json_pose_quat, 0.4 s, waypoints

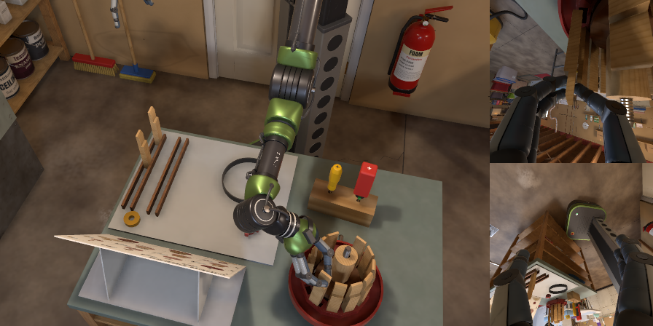R 389 -378 231, -19 25 -95, -96 -27 12, 126, tips 0 -75 146, 12 74 147, -12 74 147. L 412 760 204, -12 74 -66, -98 -20 -4, 6, tips 0 11 145, 12 -12 146, -12 -12 147. Base. Camera 802 1046 1233, -32 -51 -80, -85 52 0
{"right": {"position": [0.389, -0.378, 0.231], "rotation": [0.041, -0.782, 0.603, 0.152], "gripper": 0.126, "thumb": [0.000, -0.075, 0.146], "index": [0.012, 0.074, 0.147], "middle": [-0.012, 0.074, 0.147]}, "left": {"position": [0.412, 0.760, 0.204], "rotation": [0.276, -0.711, 0.571, 0.304], "gripper": 0.006, "thumb": [0.000, 0.011, 0.145], "index": [0.012, -0.012, 0.146], "middle": [-0.012, -0.012, 0.147]}, "base": [0.000, 0.000, 0.000]}

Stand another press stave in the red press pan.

{"right": {"position": [0.388, -0.378, 0.231], "rotation": [0.041, -0.782, 0.603, 0.153]}, "left": {"position": [0.404, 0.758, 0.201], "rotation": [0.276, -0.710, 0.572, 0.304], "gripper": 0.000, "thumb": [0.000, 0.001, 0.141], "index": [0.012, -0.004, 0.143], "middle": [-0.012, -0.001, 0.143]}}
